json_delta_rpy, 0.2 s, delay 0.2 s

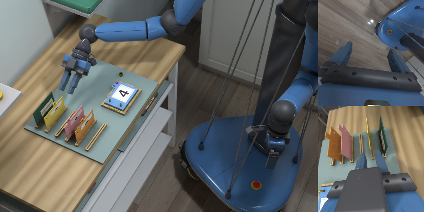R 663 -386 100, 74 34 -58, 42 -91 0, 28. L 267 282 106, 3 -1 -100, -69 -72 -1, 94. Base. Camera 1164 850 1607, -38 -50 -78, -80 61 0

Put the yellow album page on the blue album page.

{"right": {"position": {"x": 8.7, "y": 3.9, "z": -6.3}}}
